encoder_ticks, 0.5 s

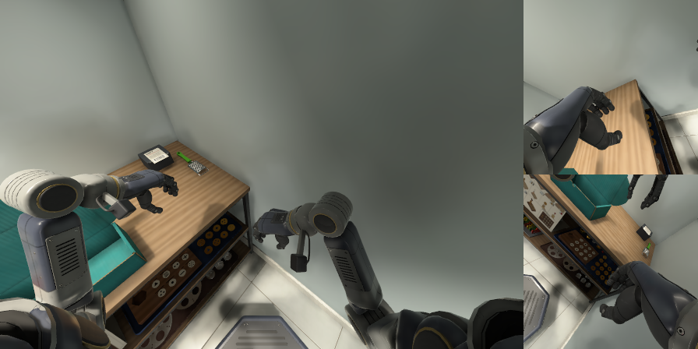R joints 22 21 -46 126 38 -103 -16, 339 -24 141, 0 0 -100, 44 90 0, 40, tips 15 20 124, 21 75 125, 4 74 125, -13 75 121, -27 77 110. L joints 64 43 -37 125 59 -105 -4, 413 271 240, 13 -5 -99, -92 37 -14, 42, tips 15 -18 124, 21 -75 125, 4 -76 126, -13 -76 122, -28 -78 110. Torso joints 576. Base. Head 0 45. Camera 115 1 640, 71 0 -70, 0 -100 0
2297,2288,1525,3480,2480,871,1863,40,15,20,124,21,75,125,4,74,125,-13,75,121,-27,77,110,2779,2534,1628,3470,2720,855,2006,42,15,-18,124,21,-75,125,4,-76,126,-13,-76,122,-28,-78,110,576,0,0,2048,2048,2556

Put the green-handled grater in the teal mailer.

2297,2288,1525,3481,2479,871,1864,40,15,19,124,21,75,125,4,74,125,-13,75,121,-27,77,110,2780,2533,1629,3472,2720,855,2006,42,15,-18,124,21,-75,125,4,-76,126,-13,-76,122,-28,-78,110,576,22,-10,1887,2049,2556
